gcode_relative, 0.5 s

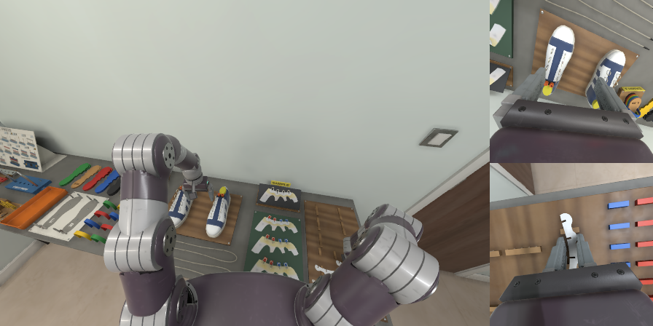R 246 -499 20, -5 -42 -91, -99 12 0, 23. L 455 214 251, 0 0 -100, 0 100 0, 94. Base. Camera 25 1 884, 72 2 -69, 2 -100 0

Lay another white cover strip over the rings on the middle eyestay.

T1 G91 G1 X0.2 Y0.2 Z-0.4 A0.1 B-0.1 C0.0 S17.2
